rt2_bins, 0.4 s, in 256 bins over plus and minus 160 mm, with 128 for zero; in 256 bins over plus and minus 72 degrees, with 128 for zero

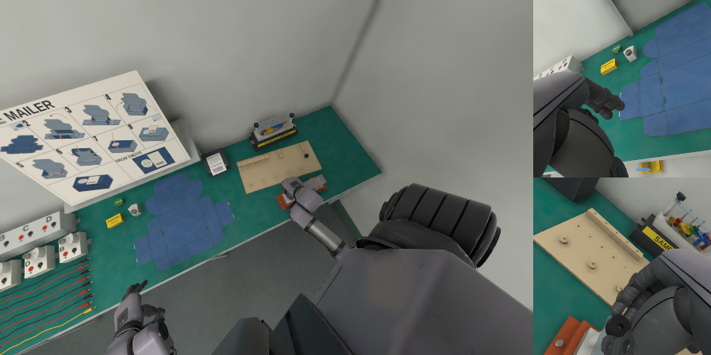R 289 -285 908, 0 1 -100, 93 -36 -1, 21, tips 17 28 124, 22 64 125, 5 65 126, -12 41 57, -28 39 53. L 381 349 1006, 0 0 -100, -100 0 0, 96, tips 15 12 123, 26 -105 124, 5 -106 125, -16 -106 122, -40 -102 103. Base. Camera 198 -41 1729, 24 -27 -93, -74 -67 0

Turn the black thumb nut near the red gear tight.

0 127 129 128 128 128 211 184 128 125 128 128 130 128 128 129 128 128 128 128 128 128 128 128 128 128 128 128 128 0 128 128 128 128 128 128 128 128 128 128 128 128 128 128 128 128 128 128
